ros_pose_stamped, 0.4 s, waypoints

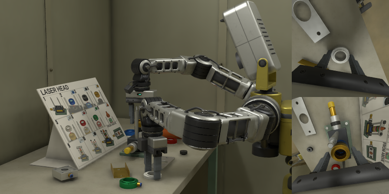R 491 11 116, -1 0 -100, 100 -1 -1, 68. L 356 287 15, 0 0 -100, -70 72 0, 55. Base. Camera -50 1498 441, 33 -93 -14, -94 -33 0
right_pose: {position: {x: 0.4914, y: 0.0114, z: 0.1165}, orientation: {x: -0.709, y: -0.705, z: 0.003, w: 0.002}}
right_gripper: {position: 0.0679}
left_pose: {position: {x: 0.3559, y: 0.2867, z: 0.0150}, orientation: {x: -0.375, y: 0.927, z: -0.002, w: 0.000}}
left_gripper: {position: 0.0548}
base: {forward: 0.0000, left: 0.0000, turn_left: 0.000}

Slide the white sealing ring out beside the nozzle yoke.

right_pose: {position: {x: 0.4917, y: 0.0110, z: 0.1121}, orientation: {x: -0.708, y: -0.706, z: 0.002, w: 0.002}}
left_pose: {position: {x: 0.3559, y: 0.2865, z: 0.0148}, orientation: {x: -0.377, y: 0.926, z: -0.001, w: 0.000}}
left_gripper: {position: 0.0448}
